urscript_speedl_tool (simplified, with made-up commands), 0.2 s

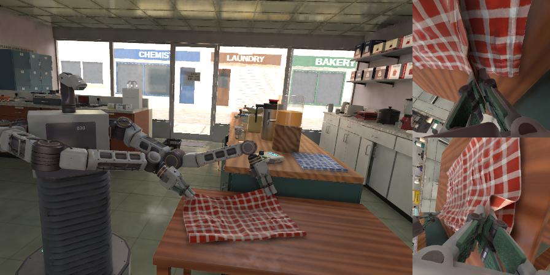R -48 486 1027, 80 56 -23, -54 83 15, 2. L 328 481 1095, 45 83 -34, -16 45 88, 2. Camera 1295, 1 21 98, 100 -5 0

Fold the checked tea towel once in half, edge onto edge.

right: speedl(in_tool([-0.040, 0.019, 0.009, 0.00, 0.00, 0.00]), a=5)
right: rq_move(255)
left: speedl(in_tool([-0.007, 0.050, 0.015, -0.09, 0.09, 0.02]), a=5)
left: rq_move(254)
